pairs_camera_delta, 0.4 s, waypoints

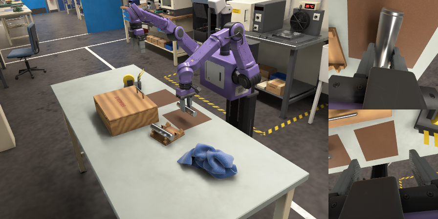R -149 -355 1553, 8 87 49, -47 -40 79, 94. L 119 -7 1424, 7 88 48, 85 -31 44, 32. Base. Camera 1644, -8 -87 -48

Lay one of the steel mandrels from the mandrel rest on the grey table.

R: position x=+1 y=-1 z=+0 rotation rx=-0.1 ry=+0.0 rz=+0.1 | L: position x=+11 y=+1 z=+38 rotation rx=+0.5 ry=+2.0 rz=+1.0 grip=-10 | base forward=+0 left=+0 turn_left=+0.0
